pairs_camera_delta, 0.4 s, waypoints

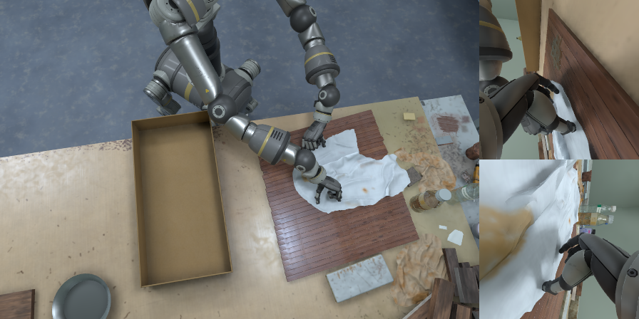R 312 143 1124, 7 88 47, 99 -10 5, 43, tips 13 1 104, 13 77 105, 5 37 62, -9 34 56, -18 33 50. L 279 -36 1185, 34 79 51, 86 -48 18, 43, tips 12 -1 105, 13 -77 105, 5 -37 63, -9 -34 55, -18 -33 50. Camera 1123, 1 -33 -95

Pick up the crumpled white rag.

R: position x=+0 y=+1 z=+4 grip=-1 thumb thumb_x=+0 thumb_y=+1 thumb_z=+0 index index_x=+0 index_y=+0 index_z=+0 middle middle_x=+0 middle_y=-1 middle_z=+0 ring ring_x=+0 ring_y=+0 ring_z=+0 little little_x=+1 little_y=+0 little_z=+0 | L: position x=+0 y=+1 z=+2 rotation rx=+0.1 ry=-0.1 rz=+0.0 grip=-2 thumb thumb_x=+1 thumb_y=-2 thumb_z=+0 index index_x=+0 index_y=+0 index_z=+0 middle middle_x=+0 middle_y=+0 middle_z=+0 ring ring_x=+0 ring_y=+1 ring_z=+1 little little_x=+1 little_y=+0 little_z=+0
